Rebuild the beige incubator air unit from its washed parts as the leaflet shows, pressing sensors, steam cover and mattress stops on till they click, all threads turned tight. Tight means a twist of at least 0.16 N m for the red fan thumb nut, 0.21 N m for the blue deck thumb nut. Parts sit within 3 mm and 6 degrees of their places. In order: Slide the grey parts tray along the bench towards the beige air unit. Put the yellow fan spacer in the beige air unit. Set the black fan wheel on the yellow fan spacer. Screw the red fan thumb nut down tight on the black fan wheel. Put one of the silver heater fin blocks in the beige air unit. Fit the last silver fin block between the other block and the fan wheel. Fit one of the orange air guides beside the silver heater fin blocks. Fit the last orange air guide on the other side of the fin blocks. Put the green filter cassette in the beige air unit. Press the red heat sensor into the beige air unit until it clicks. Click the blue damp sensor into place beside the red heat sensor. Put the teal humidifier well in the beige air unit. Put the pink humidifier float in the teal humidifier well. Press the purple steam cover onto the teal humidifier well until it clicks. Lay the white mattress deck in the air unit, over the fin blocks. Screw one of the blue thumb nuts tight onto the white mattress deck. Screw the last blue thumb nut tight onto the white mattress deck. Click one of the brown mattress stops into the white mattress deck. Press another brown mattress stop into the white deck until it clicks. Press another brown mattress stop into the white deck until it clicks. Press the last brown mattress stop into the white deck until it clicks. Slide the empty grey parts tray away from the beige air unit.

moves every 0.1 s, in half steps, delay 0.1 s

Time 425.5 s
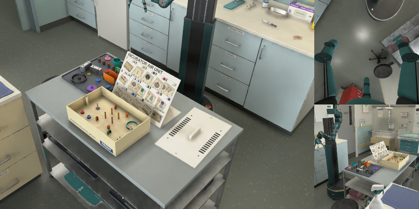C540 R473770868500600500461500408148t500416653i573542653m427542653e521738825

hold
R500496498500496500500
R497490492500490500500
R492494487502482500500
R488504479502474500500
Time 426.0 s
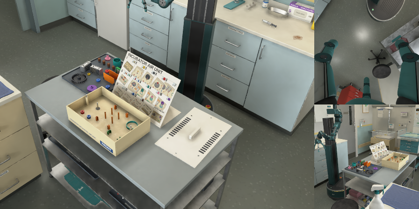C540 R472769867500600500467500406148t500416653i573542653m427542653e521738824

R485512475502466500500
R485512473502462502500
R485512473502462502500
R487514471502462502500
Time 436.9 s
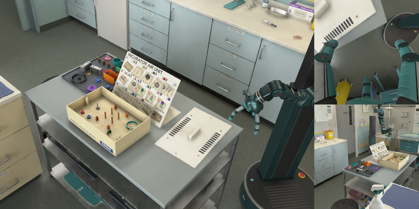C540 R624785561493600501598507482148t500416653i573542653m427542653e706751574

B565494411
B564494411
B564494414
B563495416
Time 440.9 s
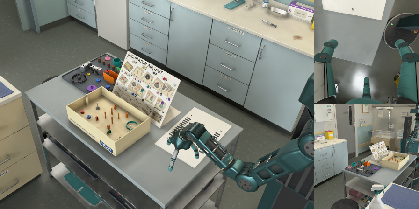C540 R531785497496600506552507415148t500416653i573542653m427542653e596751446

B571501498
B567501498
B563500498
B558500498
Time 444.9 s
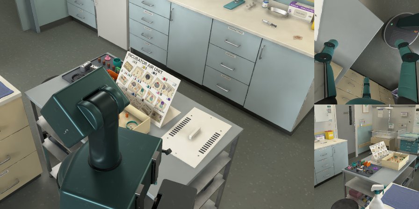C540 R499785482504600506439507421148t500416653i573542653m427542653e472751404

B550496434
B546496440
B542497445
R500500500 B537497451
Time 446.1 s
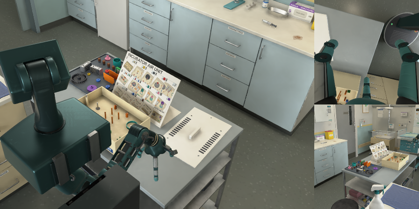C540 R507785488506600504415507448148t500416653i573542653m427542653e454751425

B513499498
R498500502 B522499500
B531499504
B539500508
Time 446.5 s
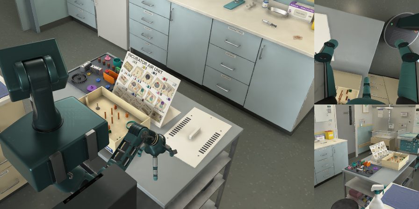C540 R506785490506600504414507450148t500416653i573542653m427542653e451751428

B546500510
B553501510
B559501509
R498500500500498500500 B564501508
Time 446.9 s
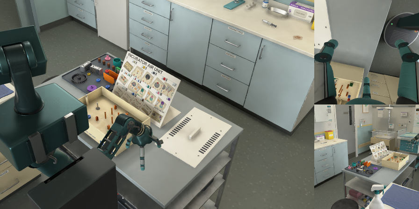C540 R490785504506600504414507449148t500416653i573542653m427542653e438751441

B568501507
B572502507
B574502506
B575502504
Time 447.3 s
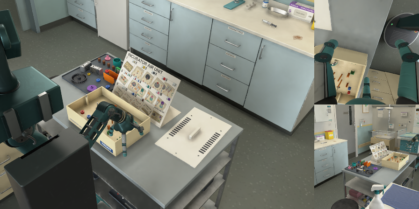C540 R468785524506600504415507448148t500416653i573542653m427542653e417751459

B576502501
B574502501
B573502499
B570501498
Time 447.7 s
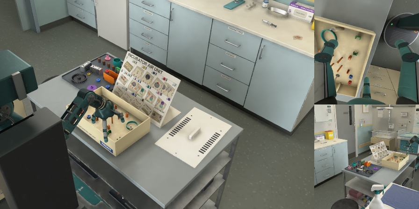C540 R444785545506600504415507447148t500416653i573542653m427542653e394751480

B566501497
B561501498
B555501499
B549501498
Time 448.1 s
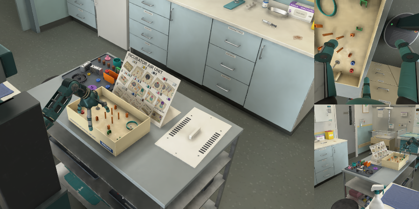C540 R424785563506600504415507447148t500416653i573542653m427542653e374751498

B542501497
B535501497
B526501497
B517501498
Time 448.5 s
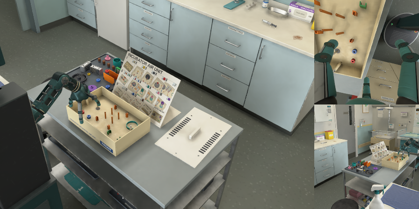C540 R411785575506600504415507447148t500416653i573542653m427542653e358751511

B508501499
hold
hold
hold
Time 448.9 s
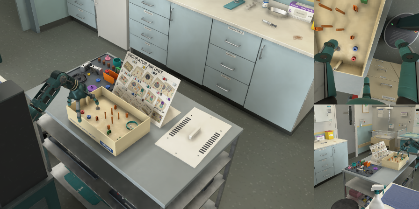C540 R411785575506600504415507448148t500416653i573542653m427542653e357751513

hold
hold
hold
hold
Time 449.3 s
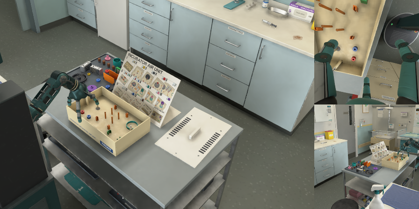C540 R410785576506600504415507447148t500416653i573542653m427542653e357751513

hold
B500500500
B502500497
B506500489
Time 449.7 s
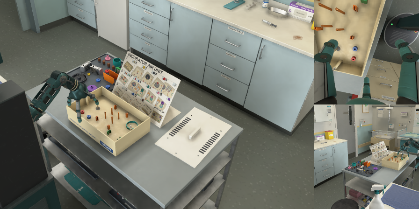C540 R410785575506600504415507447148t500416653i573542653m427542653e357751513

B512500477
B519499463
R500500502 B525499452
B530498442
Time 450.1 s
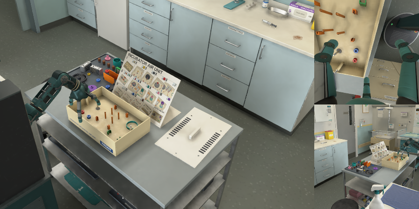C540 R414785575506600504411507454148t500416653i573542653m427542653e355751517

B534498433
B538497425
R500500500 B542496420
B545496415
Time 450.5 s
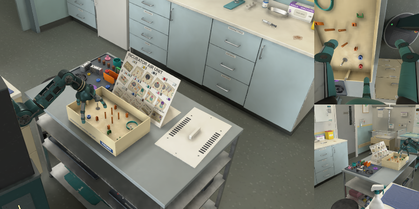C540 R421785572507600502405507469148t500416653i573542653m427542653e354751523

B547495414
R500502502 B548495412
B548495412
B548495415
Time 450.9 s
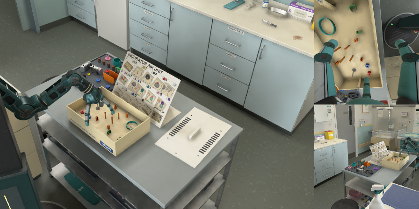C540 R431785566507600501400507493148t500416653i573542653m427542653e355751535

B546495418
B544496422
B541496429
B538496436
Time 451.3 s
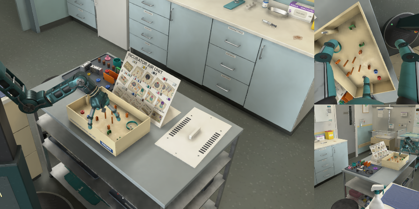C540 R440785558507600499402507519148t500416653i573542653m427542653e359751548

B533497443
R500500500 B528497454
B523498463
B517498472
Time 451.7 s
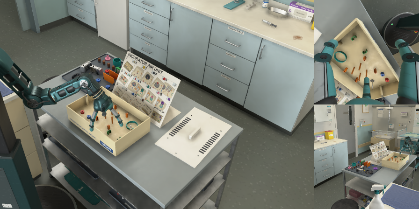C540 R444785553507600498406507532148t500416653i573542653m427542653e362751554

B511498482
R498498500 B505498491
hold
hold
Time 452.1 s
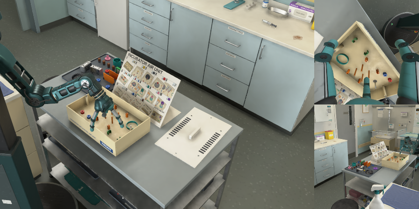C540 R445785552507600498407507536148t500416653i573542653m427542653e363751557

R500500498
hold
hold
hold
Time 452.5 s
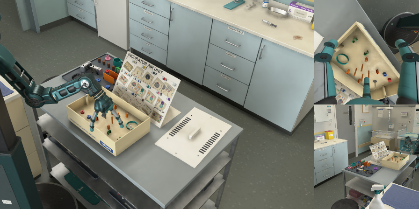C540 R445785552507600498407507536148t500416653i573542653m427542653e363751557

hold
hold
R500492518500496498500 B500500500
R500486540500490498500
